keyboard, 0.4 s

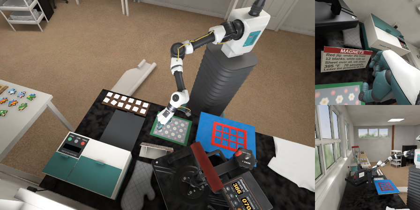R 84 951 481, -4 100 -4, -74 -6 -68, 27, tips 16 18 106, 16 76 107, 6 43 74, -10 40 66, -22 39 60. Base. Camera 1124, 4 83 56, 100 -4 0

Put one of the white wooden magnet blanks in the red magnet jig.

> a44 f46 w65 i2 e16 x1
